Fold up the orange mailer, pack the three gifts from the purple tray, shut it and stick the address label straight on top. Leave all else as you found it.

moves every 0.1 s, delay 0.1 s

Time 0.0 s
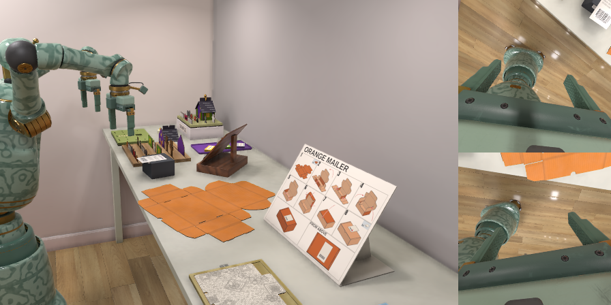C517 R410585604499600500568500427110e352518563 L354584700501600500569500428110e297536744

hold
R499497500 L499497500
R499493499e500495498 L499492499e497490497
R499486499e500488496 L499486499e495482494
R498480498e501482495 L498480498e494477493
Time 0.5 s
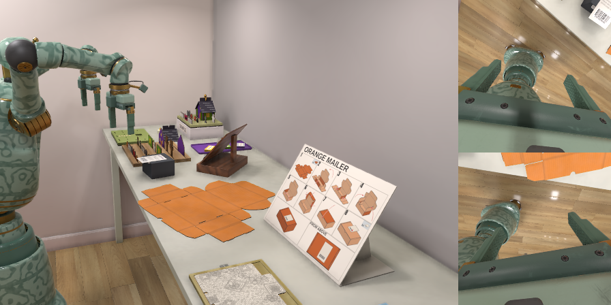C517 R410583604499600500568500427110e351518563 L354581700501600500569500428110e296535743

R498476499e500479496 L498476499e494475492
R499473500501500499500e500478497 L499474500e494473491
R500475500e500479497 L500476500e495475492
R500478500500500500500e502479498 L500477499501500499500e495477493
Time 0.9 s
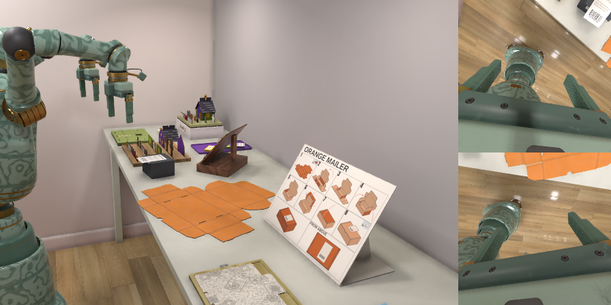C517 R409572604500600501568500427110e351509561 L354571699501600500569500428110e294524740

R500479500e502480498 L500479500e496478494
R500479500e501480498 L500479500500500500500e496478494
R499479500e501480498 L499479500e496478494
R499480500e502481498 L499480500e497479495
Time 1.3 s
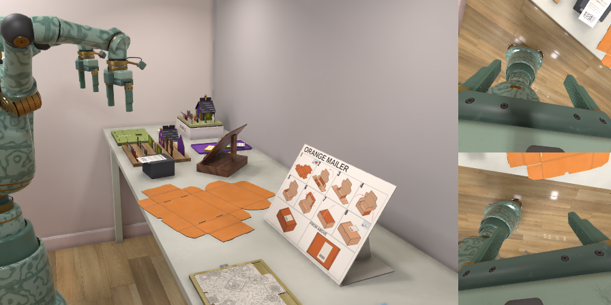C517 R410563604500600500568500427110e352500560 L354561699501600501569500428110e292514737

R500480500e502481498 L500481500e497480495
R500479500e502480498 L500479500e497479494
R500478500e501480498 L500478500e497478494
R500480500e502481498 L500480500e498480495
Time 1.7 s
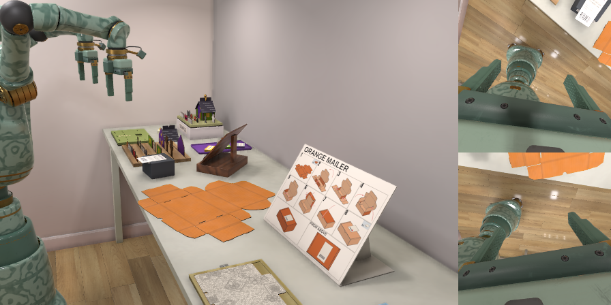C517 R410554604500600500568500427110e353491559 L354552699501600501569500428110e290505734

R500480500e502481499 L500481501e498480495
R500481501e502481499 L500481501e498480495
R500483501e503482498 L500483500e499481496
R500487501e504484497 L500488500e500484498
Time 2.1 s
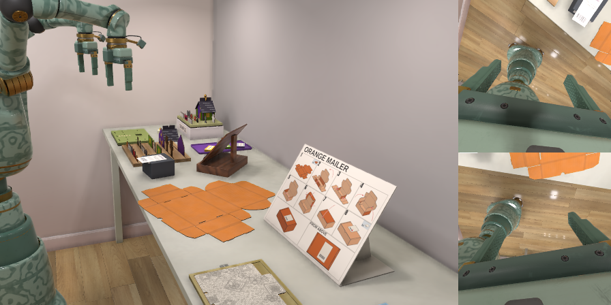C517 R410546604500600500568500427110e353483559 L354544700501600501569500428110e289496732

R500493500e503490498 L500493500e500490499
Re502498500 Le500497499
L500500501
R500498501500500500500
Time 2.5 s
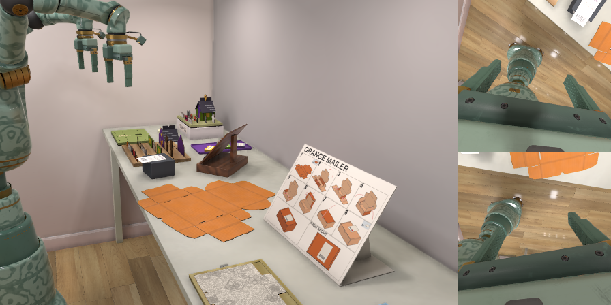C517 R410544604500600500568500427110e355479558 L354542700501600501569500428110e289491732

R499498500
hold
L500499499499500500500
L501500497498499500500
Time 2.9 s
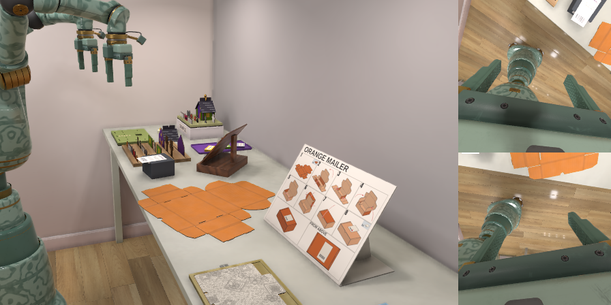C517 R410543604500600500568500427110e355479558 L354542700501600501569500428110e289491732

L501502494496498500500
L502503490494496499500e500502502
L503504486492494498500e499502503
L505504481489493497500e500505505
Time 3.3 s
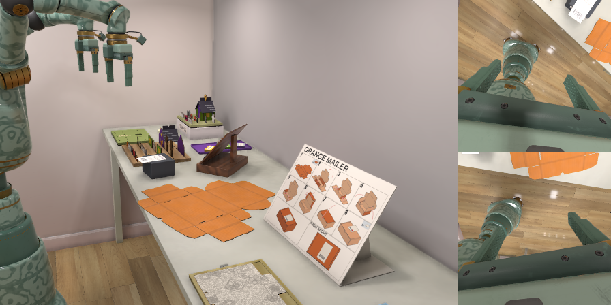C517 R410543604500600500568500427110e355479558 L355543697502600494572494431110e289493732

L506505477486491497500e500508507
L507504473483488498500e500510508
L508501470480486499500e502512508
L508498466476483500500e501513510
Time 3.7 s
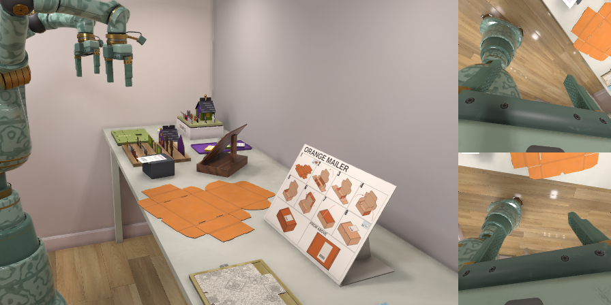C517 R410543604499600500568500427110e355479558 L358545686507596472581478446110e290495734

L509494463473480502500e500513510
L511488462470477505500e500516511
L512482463466475508500e501518511
L514476466463473512500e499519512
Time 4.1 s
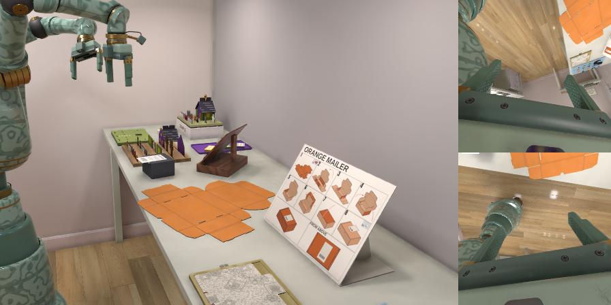C517 R410543604500600500568500427110e355479558 L362542670516578440594469485110e290501738

L517471471461471516500e499521512
L520466478458469520500e500523512
L523465488455469525500e498522512
L526465499452469529500
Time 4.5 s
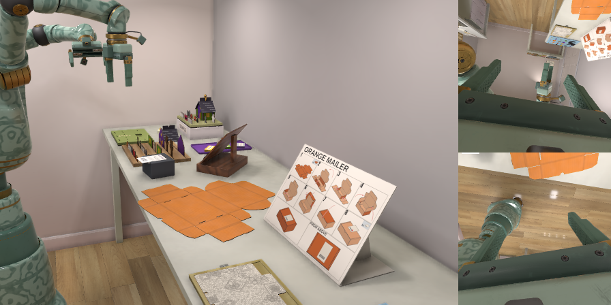C517 R410543604500600500568500427110e355479558 L370529659533541415593503537110e290509743

L529469511450469533500
L532475523448470536500
L533485534446471539500
L531499543445471541500
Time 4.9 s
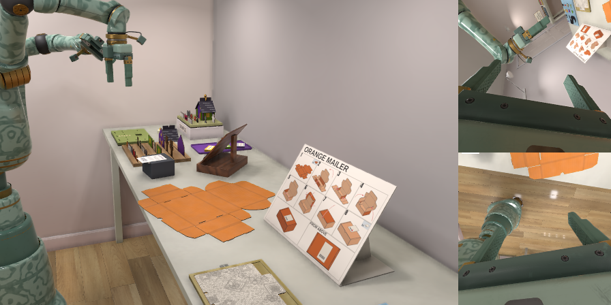C517 R410543604500600500568500427110e355478558 L383518664561502421551576541110e289519747

L527513548445471542500
L522528551446472542500
L515543551446472541500e493528507
L505555548448472541500e492527506
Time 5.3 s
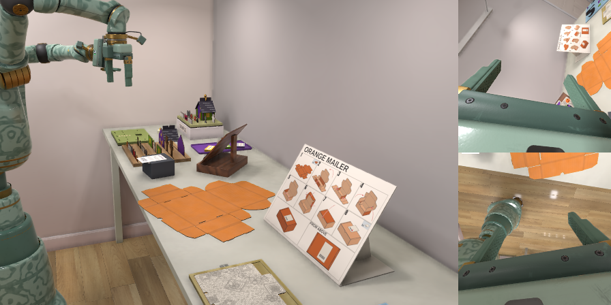C517 R410543604500600500568500427110e355478558 L394526685589500454486595473110e287530751

L495563543450471540500e492525505
L484571538453470540500
L474575532458469539500
L465575528464469538500e489524503
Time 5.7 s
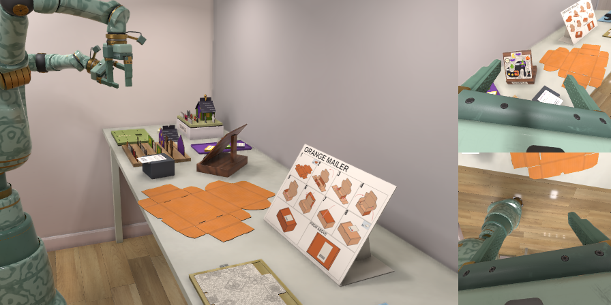C517 R410543604500600500568500427110e355479558 L391554703592535483471535411110e283541754

L457571525470470536500e487525503
L451566522475471534500e485524503
L447561521479472532500e485522502
L446555518484475530500e484521502
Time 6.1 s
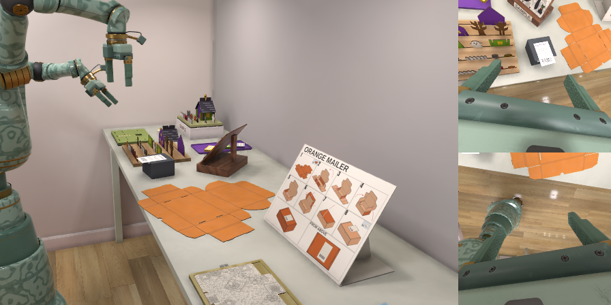C517 R410543604500600500568500427110e355479558 L373583714568574496509487401110e277552756

L446547517488478528500e484520501
L447541516492480526500e484519501
L450535514494483523500e485517500
L453530512496485521500e485515500
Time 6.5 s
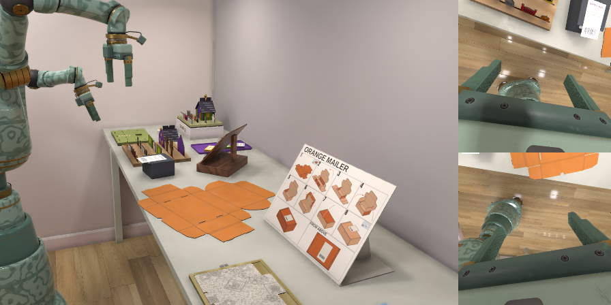C517 R410543604499600500568500427110e355479558 L351603721535594499546482413110e269561756

L458524511497488518500e486512499
L463519509498490515500e488511499
L469515507499492513500e490509499
L475511506500494511500e492507499
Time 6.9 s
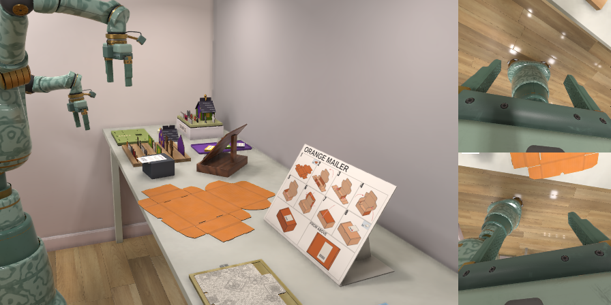C517 R410543604500600500568500427110e355479558 L334613726511599499563492423110e263567757

L481508505500495508500e494505499
L486506503500497506500e495504500
L492503502e497502500
L496501501
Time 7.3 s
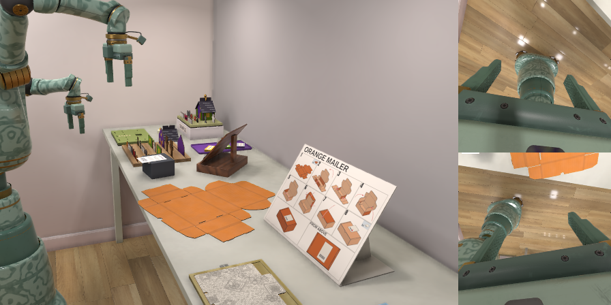C517 R410543604500600500568500427110e355479558 L326616728501600500568499427110e260570756

hold
L500500499500499500500
hold
hold
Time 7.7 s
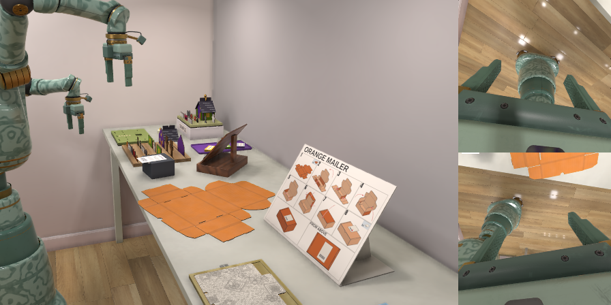C517 R410543604500600500568500427110e355479558 L326617728500600500569500427110e259570756

R500501499
R500504497500501501500
R501509495501503502500e506510493
R502514492502505503500e509517488
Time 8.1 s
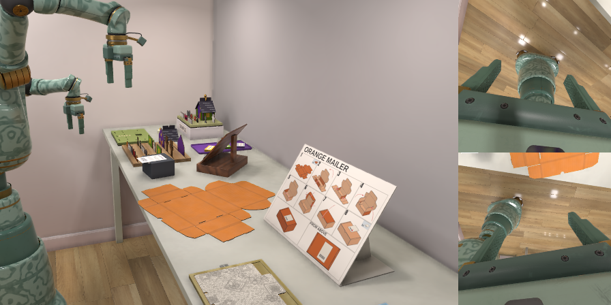C517 R410545603499600500567501426110e355479558 L326617728500600500569500427110e259570756

R503520490502506504500e511521485
R502526490501507505500e514526484
R501532491501508506500e516532484
R500538493501508507500e517538484
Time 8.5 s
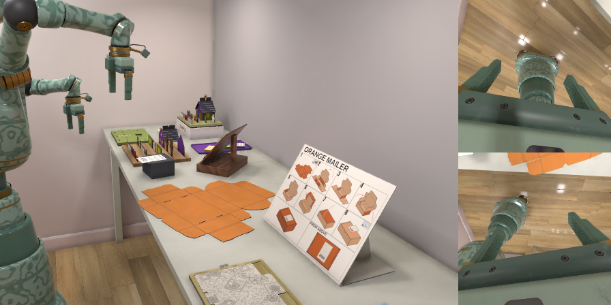C517 R411555599492600503560507420110e360488552 L326616728500600500569500427110e259570756

R498543498501508508500e520543486
R496548503501507508500e521547490
R493552510500506508500e523553495
R490554519499505508500e524557501
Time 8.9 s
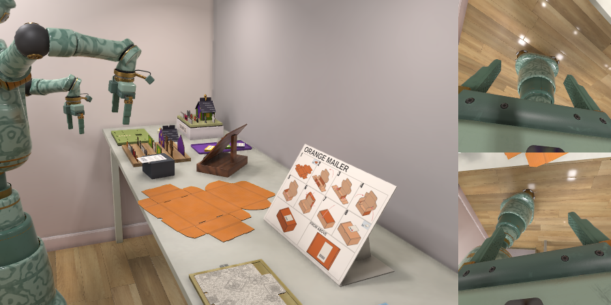C517 R410574599481598507549515414110e368506546 L326617728500600500569500427110e259570756

R487554527498504508500e525560509
R483553535498502507500
R481549543498499505500
R477545549497498504500e522556534
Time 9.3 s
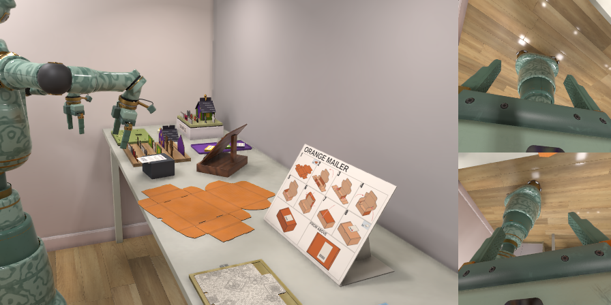C517 R404598612470595505543518412110e379532549 L326616728500600500569500427110e259570756

R474539555497496501500e520550541
R472532559497495499500e517544547
R470527561498494497500e514539553
R469519561499494495500
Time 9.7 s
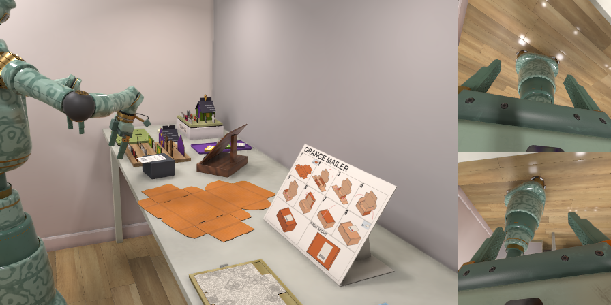C517 R393614637468595498549514414110e388554566 L326616728500600500569500427110e259570756

R467513559500493493500 L499500500
R468508556501493492500
R468503553502494491500
R469499549503494490500
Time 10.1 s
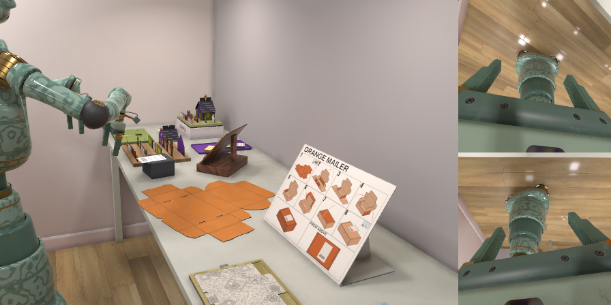C517 R380620662479598494559508420110e392566590 L326617728500600500569500427110e259570756

R471497543503494491500
R474495537503495492500
R478494530504496492500
R481494524504497494500e493504526
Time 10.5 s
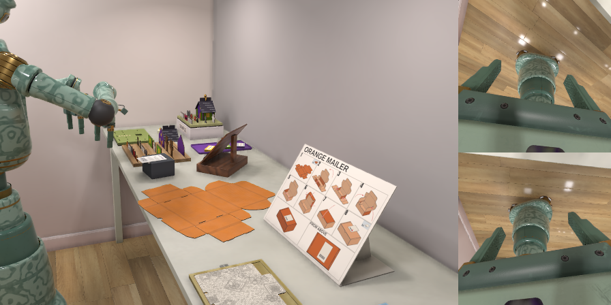C517 R369618681493600496566502425110e391569611 L326617728500600500569500427110e259570756

R485495518503498496500
R490497512502498497500
R495498506501499498500
hold
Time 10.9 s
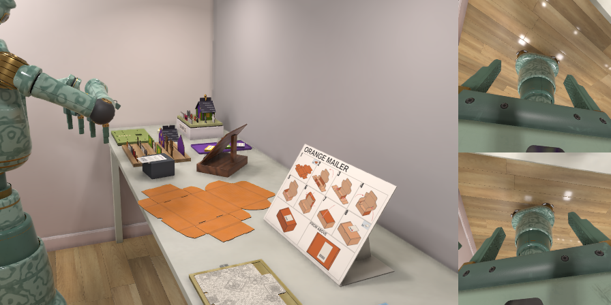C517 R364617688500600499569500427110e389570620 L326617728500600500569500427110e259570756

hold
hold
hold
B500499500
B501496500
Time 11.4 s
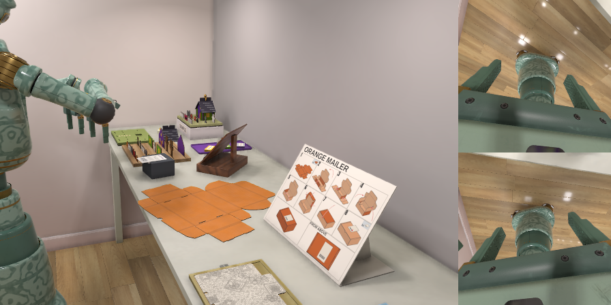C517 R363617688500600500568500427110e389569621 L326617728500600500569500427110e259570756

B502490500
B503483499
B503476499
B504471499
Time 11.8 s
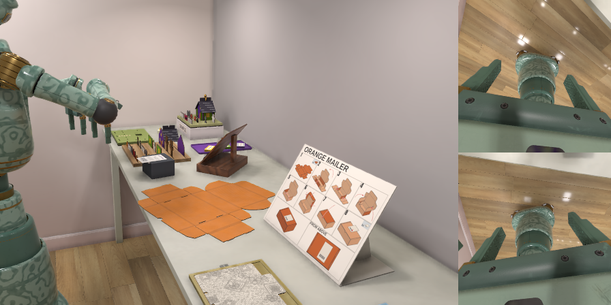C517 R368617685500600500568500427110e392569618 L330617725501600500569499427110e263570754

B505466499
B507461499
B507455499
B508450498
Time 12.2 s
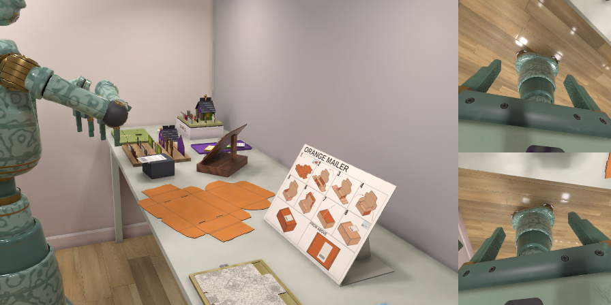C517 R380616675500600500568500427110e403569609 L343617715501600500568499427110e274570745

B508446498
B509443498
B510440498
B510437498
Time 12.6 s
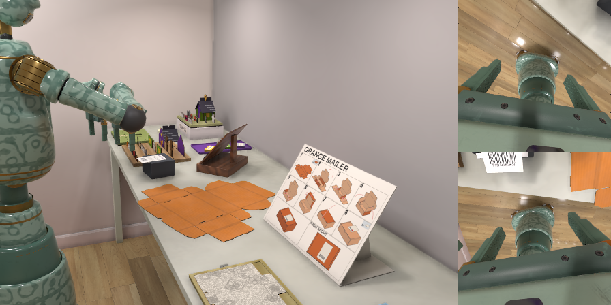C517 R400616659500600500568500426110e422569594 L362617700500600500568500427110e293570731

B510436498
B510433498
B511432498
B511432498
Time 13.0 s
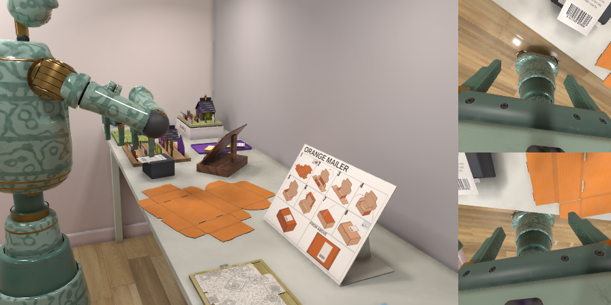C517 R422616641500600500567500426110e444569576 L385617682500600500568500426110e316570713

B510433498
B510434498
B510436498
B510438498
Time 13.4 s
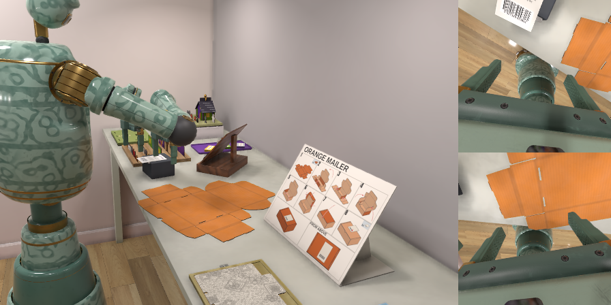C517 R446617622500600500567500426110e467569556 L409616663500600500567500426110e340570695

B510440498
B509443498
B508448498
B507452498
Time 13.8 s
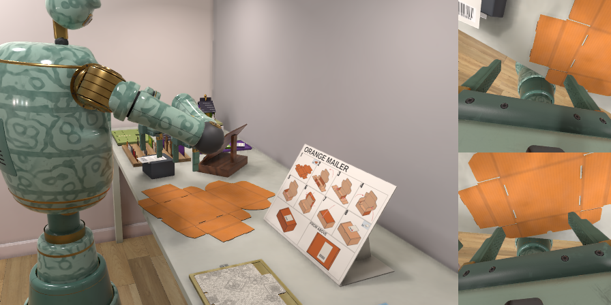C517 R469617603500600500566500425110e491569535 L432617645500600500567500425110e366570675

B507456499
B506461499
B506466499
B505472499
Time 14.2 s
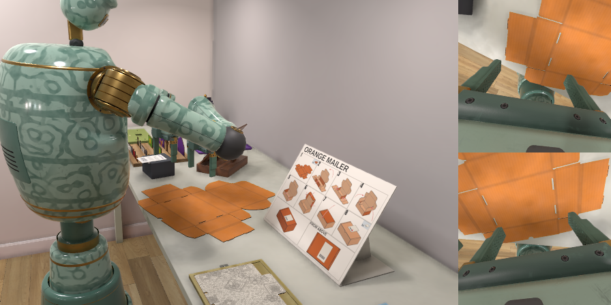C517 R481617593500600500566500425110e502569526 L444617634500600500566500425110e377570666

R498499501 B503478499
B502485499
B502491500
B501496500
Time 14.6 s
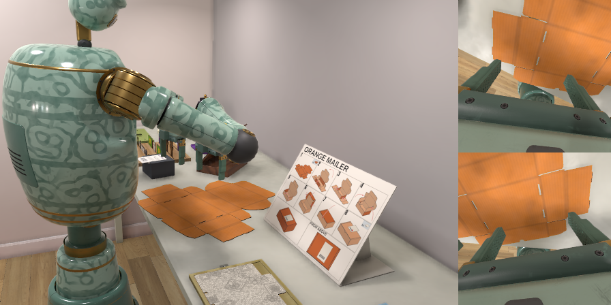C517 R487616587500600500566500425110e510569520 L451616629500600500566500425110e385570660

hold
hold
hold
hold
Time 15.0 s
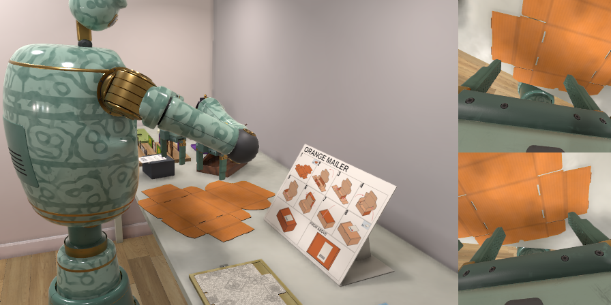C517 R488616587500600500566500425110e511569519 L451617629500600500566500425110e386570659

R502502499500500500460 L500503499500500500490
R514514498500500500460 L502522498
R527527496500500499460 L503543496
R533533494499500499460 L504554494
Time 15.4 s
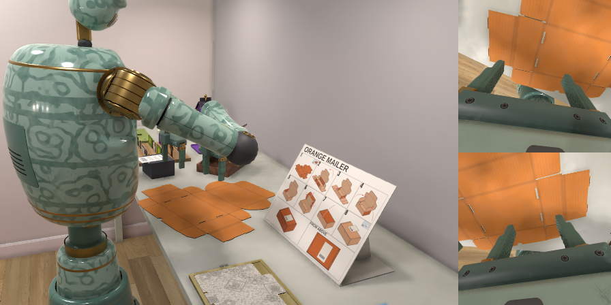C517 R492621587500600500566500425058e510571518 L452623628500600500566500425100e386572658

R533533494499500499460 L505555494
R533534494500501499470 L504554495500501500500
R533534494500501499500 L504552495
R534534494 L503536497
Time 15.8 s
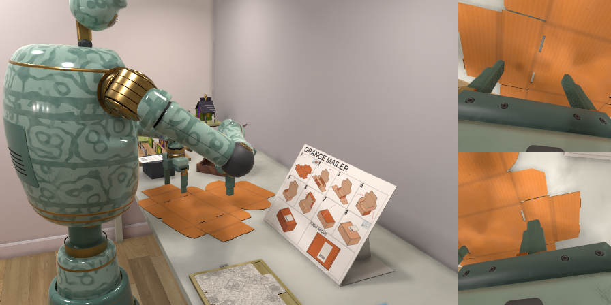C517 R506635584501600498565498424000e507577513 L454647626499600499566500425100e385585649

R534534494500500499500 L501519499501500499500
R533533494 L500510500
R530531495500500499500 L499509500
R519524497 L499507500
